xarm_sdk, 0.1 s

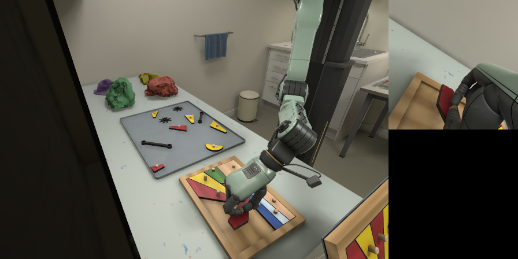R 647 300 61, 7 -5 -100, 97 -24 8, 0, tips 23 41 128, 25 67 130, 8 54 75, -14 51 67. Base. Camera 940 547 566, -44 -73 -53, -85 52 -2
arm.set_servo_cartesian([646.9, 299.9, 61.1, 175.7, 1.9, 76.0])
arm.set_gripper_position(0)
arm.move_thumb(22.6, 41.4, 128.0)
arm.move_index(25.2, 66.8, 130.5)
arm.move_middle(7.9, 54.2, 75.4)
arm.move_ring(-14.2, 51.4, 67.2)
base.move(0.0, 0.0, 0.0)

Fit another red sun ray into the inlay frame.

arm.set_servo_cartesian([656.6, 325.9, 57.8, 175.5, 1.4, 74.8])
arm.set_gripper_position(4)
arm.move_thumb(23.4, 49.7, 124.1)
arm.move_index(26.7, 58.9, 126.2)
arm.move_middle(7.9, 53.4, 76.0)
arm.move_ring(-14.2, 51.4, 67.1)
base.move(0.1, 0.0, 0.0)
